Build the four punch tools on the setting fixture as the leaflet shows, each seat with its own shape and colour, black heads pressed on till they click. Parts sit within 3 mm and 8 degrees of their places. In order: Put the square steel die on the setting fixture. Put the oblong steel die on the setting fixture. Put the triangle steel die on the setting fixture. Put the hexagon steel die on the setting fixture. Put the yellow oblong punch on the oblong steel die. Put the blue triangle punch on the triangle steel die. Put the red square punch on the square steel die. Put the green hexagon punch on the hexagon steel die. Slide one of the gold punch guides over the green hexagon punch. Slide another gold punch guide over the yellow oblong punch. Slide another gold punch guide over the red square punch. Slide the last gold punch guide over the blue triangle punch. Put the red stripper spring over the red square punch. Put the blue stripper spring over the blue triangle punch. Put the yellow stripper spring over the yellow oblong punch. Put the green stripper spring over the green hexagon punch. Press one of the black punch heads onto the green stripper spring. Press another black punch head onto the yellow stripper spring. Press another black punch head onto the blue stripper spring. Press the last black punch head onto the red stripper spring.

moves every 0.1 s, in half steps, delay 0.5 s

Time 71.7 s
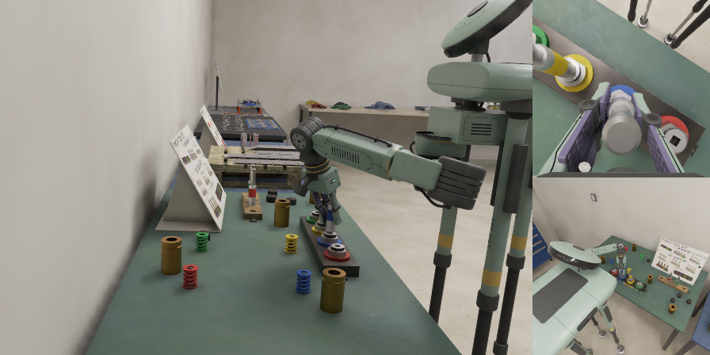C513 R549594559534591526561500420024e600553490

hold
hold
hold
hold
R500496500e500490502
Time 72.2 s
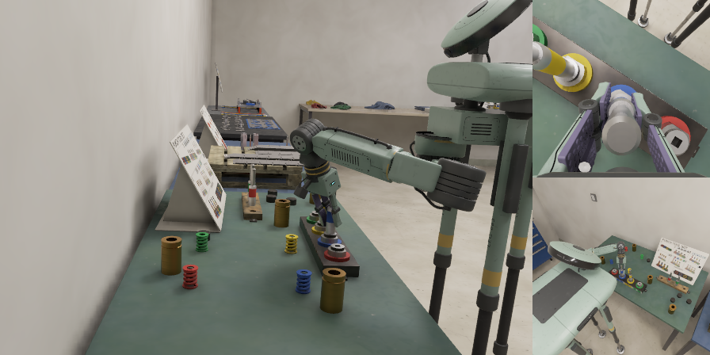C513 R549596559534591525560500420026e600554490

R500470500e500476504
R500438500e496464508
R500410500e496454510
R500396502500498500500e496444514
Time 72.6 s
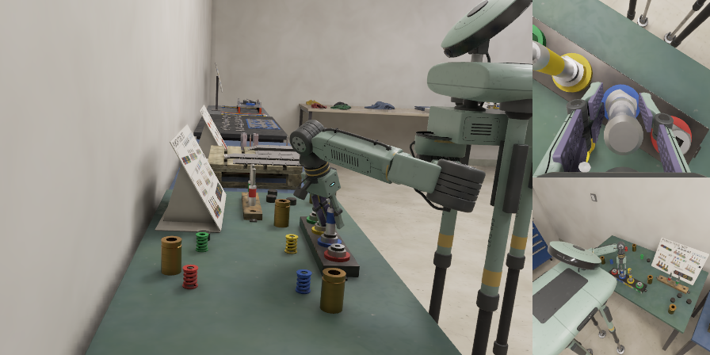C513 R549596559534591525560500420042e600554490

R498402506500496500500e494446516
R494418514500492498500e492452516
R484450534500476498500e492458516
R471478560500460500500e488460518
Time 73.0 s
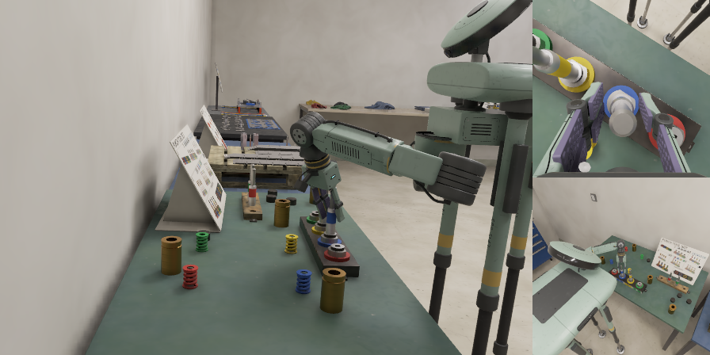C513 R549589559534591525560500420042e600549491

R457492587500442500500e472482516
R447500605500428500500e448516511
R443508613500422500500e434528513
R443516615502420500500e438516519
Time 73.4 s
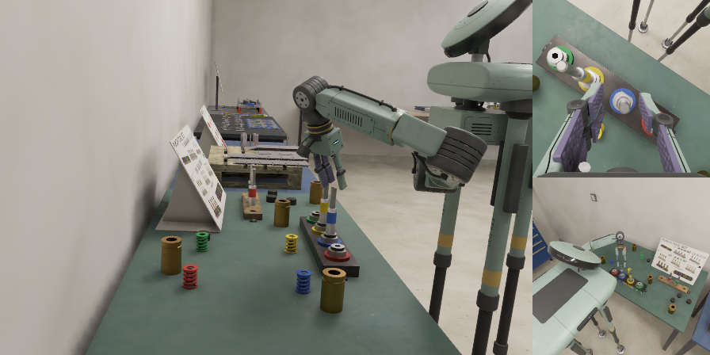C513 R548568561533591526563500422042e599538494

R443524613502420502500e448492527
R445530611502422502500e444482537
R443534613502422502500e425490549
R443534611502422504500e409504561
